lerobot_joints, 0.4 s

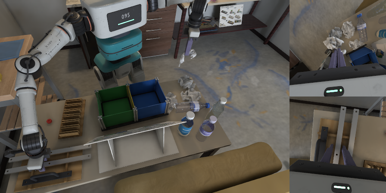R joints 79 62 -112 46 -89 67 -77, 427 -682 793, -13 -27 -95, -91 41 0, 38. L joints 103 58 -88 115 -78 98 -72, 398 251 1038, 0 -1 -100, 76 -65 0, 2. Torso joints 383. Base. Camera 892 -409 1616, -50 36 -79, 58 82 1
{"right_j1.pos": 78.7, "right_j2.pos": 61.7, "right_j3.pos": -112.0, "right_j4.pos": 46.2, "right_j5.pos": -89.5, "right_j6.pos": 66.5, "right_j7.pos": -76.7, "right_grip.pos": 30, "left_j1.pos": 103.1, "left_j2.pos": 58.4, "left_j3.pos": -88.4, "left_j4.pos": 115.5, "left_j5.pos": -77.9, "left_j6.pos": 98.1, "left_j7.pos": -72.4, "left_grip.pos": 2, "t1.pos": 382.5, "forward.pos": 0.0, "left.pos": 0.0, "turn_left.pos": 0.0}

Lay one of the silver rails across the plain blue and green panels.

{"right_j1.pos": 77.5, "right_j2.pos": 61.1, "right_j3.pos": -111.8, "right_j4.pos": 45.0, "right_j5.pos": -88.9, "right_j6.pos": 65.6, "right_j7.pos": -77.3, "right_grip.pos": 0, "left_j1.pos": 103.1, "left_j2.pos": 58.3, "left_j3.pos": -88.4, "left_j4.pos": 115.4, "left_j5.pos": -77.9, "left_j6.pos": 98.1, "left_j7.pos": -72.4, "left_grip.pos": 0, "t1.pos": 382.5, "forward.pos": 0.1, "left.pos": 0.0, "turn_left.pos": 0.0}
